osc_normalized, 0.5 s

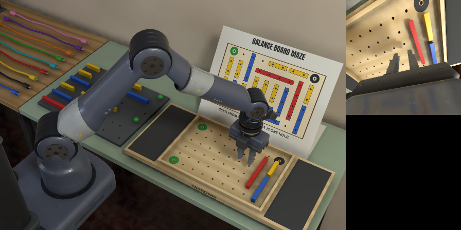R 419 -408 88, -1 1 -100, -11 -99 0, 26. Base. Camera -458 -754 1130, 60 42 -68, 56 -83 -2

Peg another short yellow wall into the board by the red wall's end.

[0.008, 0.712, 0.008, -0.012, 0.000, -0.441, 0.53, 0.000, 0.000, 0.000]
